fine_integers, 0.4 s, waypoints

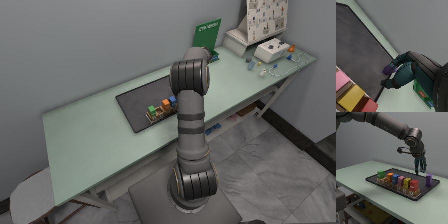R 513 -275 106, 0 0 -100, 100 9 0, 42, tips 13 12 104, 17 66 105, 4 67 105. Base. Camera 3 120 666, 51 -31 -80, -52 -86 0
51295,-27497,10640,-21179,-23124,6,4186,1279,1208,10449,1734,6637,10529,353,6673,10538,0,0,0

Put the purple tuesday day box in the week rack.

58216,-29657,9922,-20578,-23797,7,4184,1213,1211,10449,1730,6654,10530,382,6665,10537,-7,-10,-2
